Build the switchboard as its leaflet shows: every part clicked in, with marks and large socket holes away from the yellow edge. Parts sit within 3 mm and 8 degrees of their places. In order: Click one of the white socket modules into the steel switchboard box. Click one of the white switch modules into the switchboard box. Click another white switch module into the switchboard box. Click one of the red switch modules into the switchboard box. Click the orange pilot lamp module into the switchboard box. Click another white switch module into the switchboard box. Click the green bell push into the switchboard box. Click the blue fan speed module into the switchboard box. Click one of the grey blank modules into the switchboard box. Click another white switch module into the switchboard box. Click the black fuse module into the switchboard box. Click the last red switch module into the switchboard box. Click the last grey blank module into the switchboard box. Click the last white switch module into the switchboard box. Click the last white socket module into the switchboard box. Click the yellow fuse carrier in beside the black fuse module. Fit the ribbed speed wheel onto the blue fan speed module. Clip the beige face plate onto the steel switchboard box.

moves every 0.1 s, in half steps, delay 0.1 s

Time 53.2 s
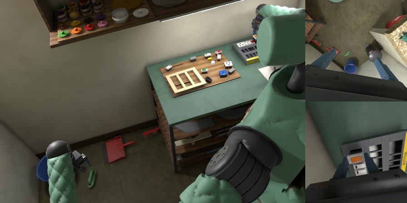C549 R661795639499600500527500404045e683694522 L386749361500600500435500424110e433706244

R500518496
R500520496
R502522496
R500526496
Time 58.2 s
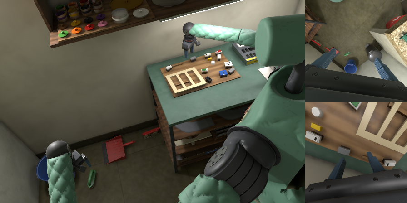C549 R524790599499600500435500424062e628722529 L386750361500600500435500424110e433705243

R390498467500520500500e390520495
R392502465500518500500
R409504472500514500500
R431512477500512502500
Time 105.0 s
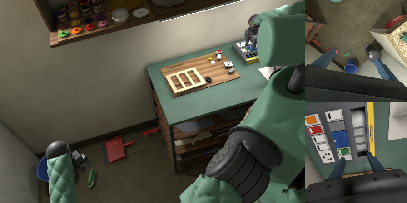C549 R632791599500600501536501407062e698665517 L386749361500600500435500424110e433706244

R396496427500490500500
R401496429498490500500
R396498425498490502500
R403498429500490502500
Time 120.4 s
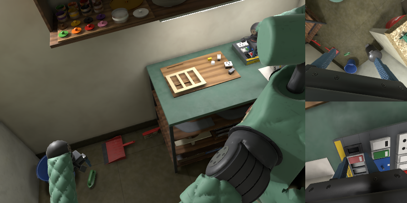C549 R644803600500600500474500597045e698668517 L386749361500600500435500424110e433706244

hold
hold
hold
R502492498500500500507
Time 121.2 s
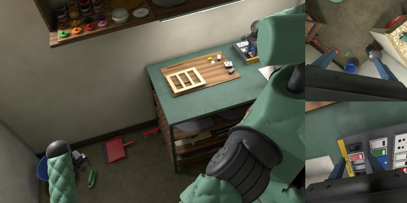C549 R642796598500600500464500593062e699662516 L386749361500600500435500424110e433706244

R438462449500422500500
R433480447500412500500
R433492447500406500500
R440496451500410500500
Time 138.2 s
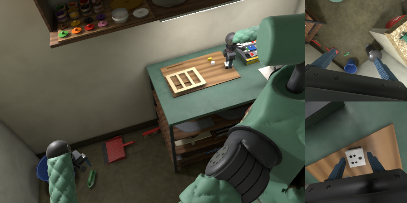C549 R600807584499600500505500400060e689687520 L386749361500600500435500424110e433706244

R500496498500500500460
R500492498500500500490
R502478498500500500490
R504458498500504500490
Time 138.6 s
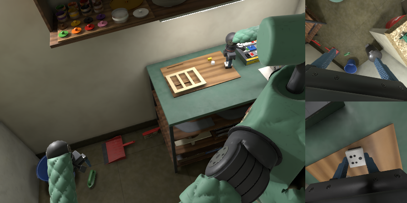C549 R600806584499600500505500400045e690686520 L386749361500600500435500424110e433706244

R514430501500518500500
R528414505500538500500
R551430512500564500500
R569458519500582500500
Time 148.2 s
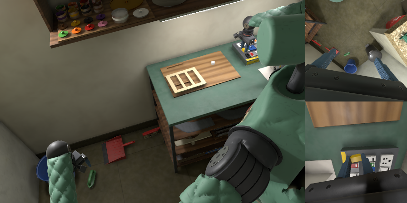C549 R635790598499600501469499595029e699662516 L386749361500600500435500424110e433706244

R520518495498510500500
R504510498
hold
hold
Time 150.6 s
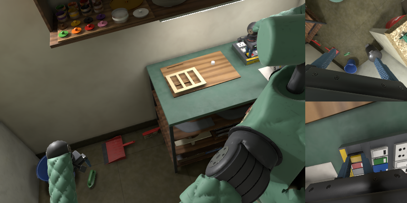C549 R638800598500600501474499596032e698668517 L386749361500600500435500424110e433706244

hold
R500492496500500500505
R498478496
R488462497
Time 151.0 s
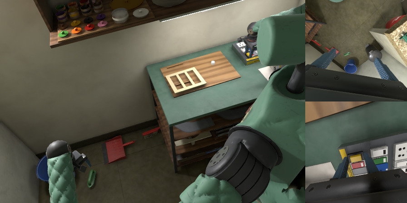C549 R637799598500600500474499597044e698667517 L386749361500600500435500424110e433706244

R452456496
R412460494
R386474495
R380488498e457584522
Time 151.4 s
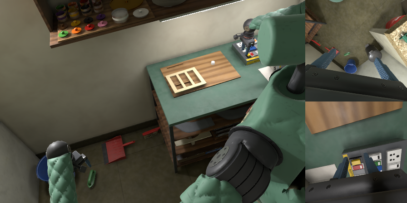C549 R624792598500600501474499596044e696672518 L386749361500600500435500424110e433706244

R376496496
R374496496
R378500494
R380502494
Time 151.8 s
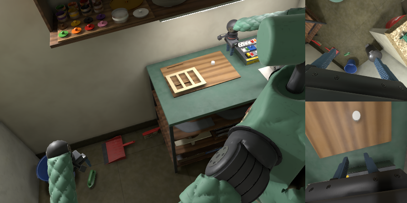C549 R596792597500600500474500597044e685689523 L386749361500600500435500424110e433706244

R396512493
R420520496
R458524498
R486522497
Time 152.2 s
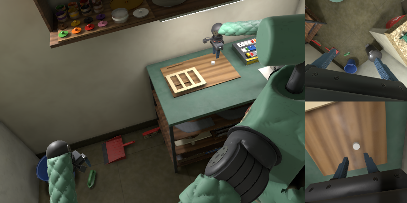C549 R575795597500600500474500597044e673702525 L386750361500600500435500424110e433706244

R502512496
hold
R502498498
hold
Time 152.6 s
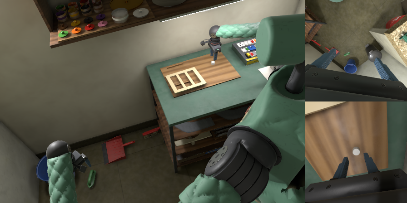C549 R575798597500600501474499596044e672703525 L386749361500600500435500424110e433706243

hold
hold
R500518498
R500540498
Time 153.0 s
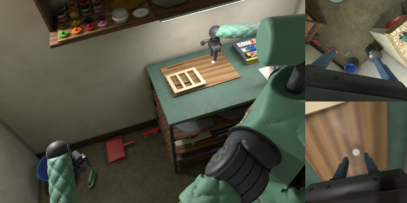C549 R575800597500600501474499596044e672704525 L386749361500600500435500424110e433706244

R500544498
R502536500500500498500
R502522498e478518503
R502510498500500500500e484510503
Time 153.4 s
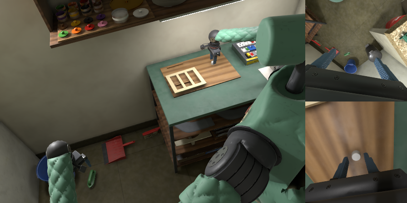C549 R575809597501600500474500596044e669708525 L386749361500600500435500424110e433706244

R500500498
R500498496500500500460
R502496498500500500460
R502496498500500500460
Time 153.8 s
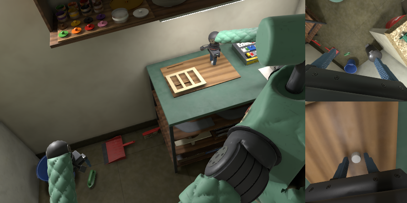C549 R575810597501600500474500596042e669708525 L386749361500600500435500424110e433706244

R502498498500500500460
R500498498502500500474
hold
R502494498500500500500
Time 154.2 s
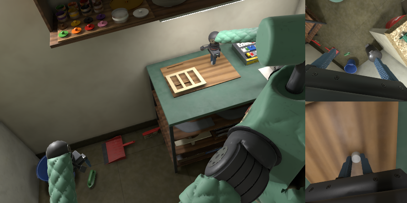C549 R575810597501600500474500596025e669708525 L386749361500600500435500424110e433706244

R502480498
R502460498
R512428501
R528406505
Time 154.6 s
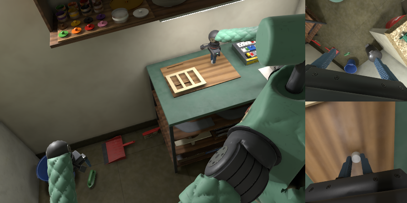C549 R575804597501600500474500596025e672704525 L386749361500600500435500424110e433706244

R559410513
R587432522
R609458529
R616482531
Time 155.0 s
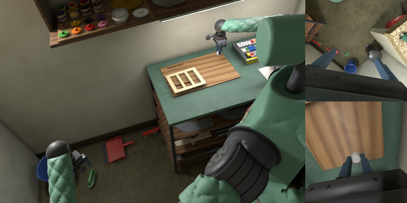C549 R590787601501600500474500597025e684689523 L386749361500600500435500424110e433706244

R614494531
R620494534
R618494533
R620494530
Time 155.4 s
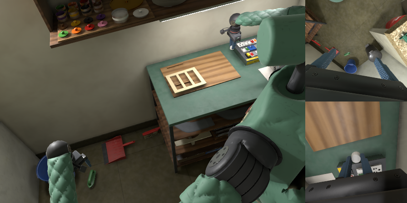C549 R616787609500600500474500596025e692678520 L386749361500600500435500424110e433706244

R615496529
R615498529
R597502523
R575508519
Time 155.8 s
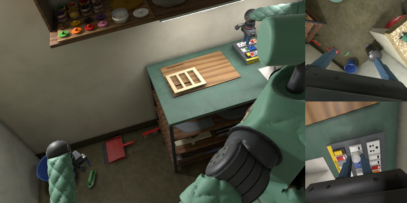C549 R641787616500600500474500596025e696671518 L386749361500600500435500424110e433706244

R547514510
R518516501
R504510498
hold
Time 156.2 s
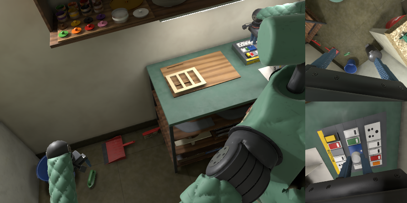C549 R649791618501600500474500597025e696673518 L386749361500600500435500424110e433706244

hold
hold
hold
R500504498
R500512496500500502500
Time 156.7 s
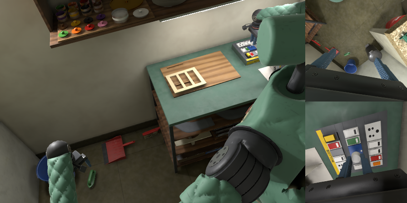C549 R649791618501600500474500597025e696673518 L386749361500600500435500424110e433706244

R500518496
R502522496
R502524496
R502524498
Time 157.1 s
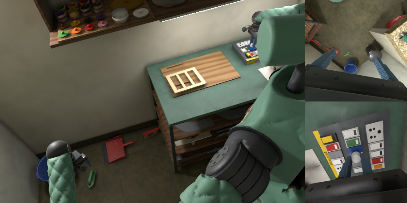C549 R649796618500600500474500596025e694677519 L386749361500600500435500424110e433706244

R500524498
R500524496
R502514498
R502502498
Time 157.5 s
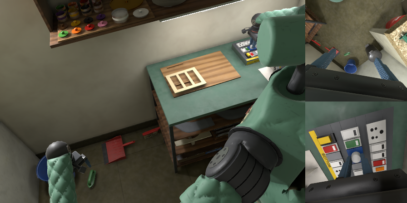C549 R649798618500600501474499597025e694680519 L386750360500600500435500424110e433706244

R502498498
hold
hold
R502498496
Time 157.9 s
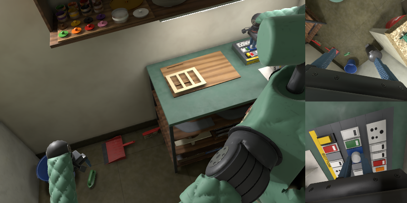C549 R649798618500600500474500596025e694679519 L386749361500600500435500424110e433706244

R500494496
hold
hold
hold
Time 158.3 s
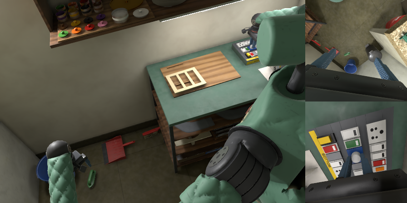C549 R649798618500600500474500597025e694678519 L386749361500600500435500424110e433706244

R500494496500500500514
hold
hold
hold
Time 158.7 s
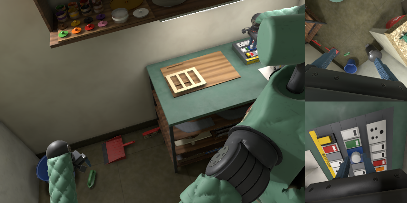C549 R649798618500600500474500597039e694678519 L386749361500600500435500424110e433706244

hold
R496486496500498500500
R490474492500496500500
R461466478500488502500
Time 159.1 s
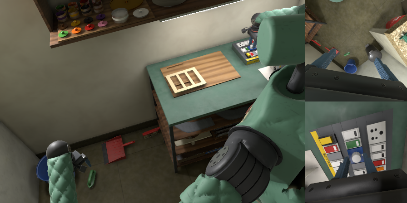C549 R647795617500600500471500596039e695677519 L386749361500600500435500424110e433706244

R424466462500478502540
R402474451500472502540
R393486447500466502540
R387494447498462504540
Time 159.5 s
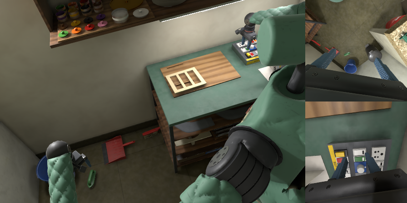C549 R628791608499600500453500588071e695675519 L386749361500600500435500424110e433706244

R391496449498462504529
R391496447498460502500
R391496447498458502500
R391496447498458502500
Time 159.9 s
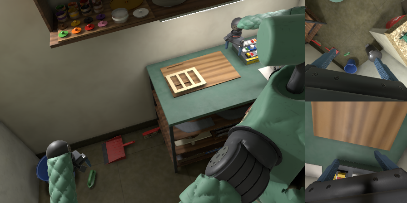C549 R600791596497600497425500566100e690683520 L386749361500600500435500424110e433706244

R391496445498456502500
R389496445498456502500
R389496445498456502500e443562517
R389496445496454502500
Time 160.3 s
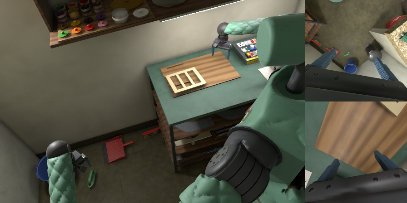C549 R579791585497600495409500541100e681695523 L386749361500600500435500424110e433706244

R393496447496456500500
R391498447498458500500
R389496445498458500500
R389496445498460500500
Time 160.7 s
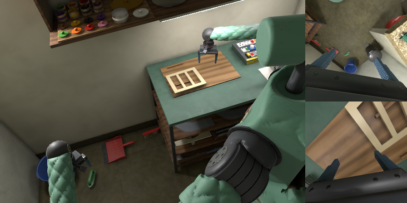C549 R554791574500600492400500509100e667707526 L386749361500600500435500424110e433706244

R393496447498462500500
R395498447498464500500e406546512
R397502449500466502500e404540511
R410506456500472502500
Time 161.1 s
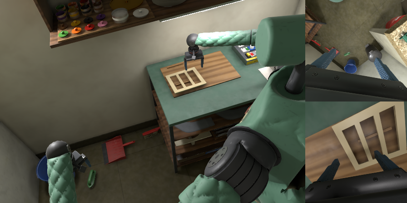C549 R531791563502600491402500481100e649717528 L386750361500600500435500424110e433706244

R426514463500478500500
R455520478500486500500
R486522491
R500512498
